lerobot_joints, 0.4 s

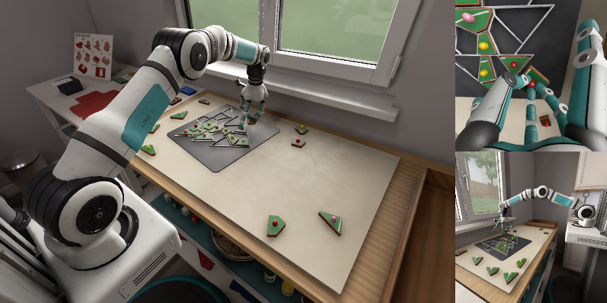R joints -9 59 54 4 69 70, 755 127 87, -4 7 -100, 45 -89 -8, 10, tips 0 -14 147, 102 -34 138, 8 11 146, -7 10 146, -102 -33 138. Torso joints 624. Base. Camera 47 -381 613, 56 53 -63, 64 -76 -7
{"j1.pos": -8.8, "j2.pos": 59.1, "j3.pos": 53.5, "j4.pos": 4.5, "j5.pos": 68.9, "j6.pos": 70.1, "grip.pos": 6, "thumb_x.pos": 0.0, "thumb_y.pos": -13.8, "thumb_z.pos": 146.9, "index_x.pos": 102.4, "index_y.pos": -33.8, "index_z.pos": 137.7, "middle_x.pos": 7.6, "middle_y.pos": 10.6, "middle_z.pos": 146.5, "ring_x.pos": -7.4, "ring_y.pos": 10.2, "ring_z.pos": 146.5, "little_x.pos": -101.6, "little_y.pos": -33.2, "little_z.pos": 138.3, "t1.pos": 623.7, "forward.pos": 0.0, "left.pos": 0.0, "turn_left.pos": 0.0}

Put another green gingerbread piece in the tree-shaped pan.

{"j1.pos": -18.1, "j2.pos": 63.0, "j3.pos": 46.3, "j4.pos": 4.6, "j5.pos": 68.7, "j6.pos": 112.1, "grip.pos": 0, "thumb_x.pos": 0.0, "thumb_y.pos": -9.3, "thumb_z.pos": 144.2, "index_x.pos": 102.3, "index_y.pos": -33.8, "index_z.pos": 137.8, "middle_x.pos": 6.6, "middle_y.pos": 8.6, "middle_z.pos": 145.0, "ring_x.pos": -6.3, "ring_y.pos": 8.3, "ring_z.pos": 145.1, "little_x.pos": -101.5, "little_y.pos": -33.2, "little_z.pos": 138.4, "t1.pos": 623.7, "forward.pos": 0.0, "left.pos": 0.0, "turn_left.pos": 0.0}
